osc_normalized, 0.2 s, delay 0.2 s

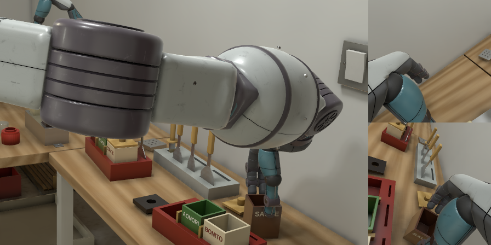R 818 -288 78, 0 0 -100, 30 95 0, 70, tips 21 13 153, 30 103 155, 6 103 154. L 602 500 264, 0 0 -100, -100 0 0, 119, tips 21 14 152, 30 -130 154, 6 -130 154. Base. Camera 221 -1101 516, 43 85 -29, 90 -43 7

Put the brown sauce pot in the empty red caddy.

[0.000, -0.001, -0.005, 0.000, 0.000, 0.000, -0.13, 0.000, -0.015, 0.000, 0.000, 0.013, 0.000, 0.000, 0.000, 0.000, 0.000, 0.000, 0.000, 0.000, 0.000, 0.000, -1.00, 0.000, 0.000, 0.000, 0.000, 0.000, 0.000, 0.000, 0.000, 0.000, 0.000, 0.000, 0.000]
